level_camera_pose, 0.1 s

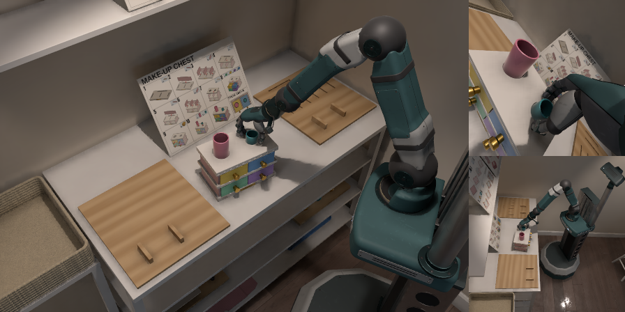R 58 1033 1068, 1 100 3, -79 -1 61, 54, tips 15 12 124, 24 81 125, 7 81 126. Base. Camera 1980, 0 73 69, 100 0 0
R515758517501600503421499561054t500500500i500500500m500500500 B500500500

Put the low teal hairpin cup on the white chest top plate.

R515755517501600503421499561054m500501499
